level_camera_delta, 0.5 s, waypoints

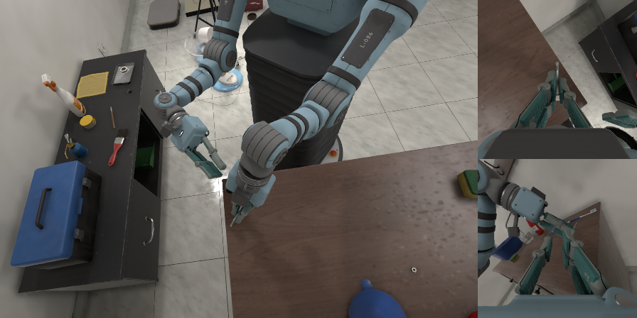R -123 527 262, 60 10 -79, -68 59 -44, 18. L -72 567 165, -30 93 -20, -86 -18 47, 4. Camera 661, -11 88 47, 99 13 0

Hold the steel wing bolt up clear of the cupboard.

R499490496503505481500 L506458510519413556496
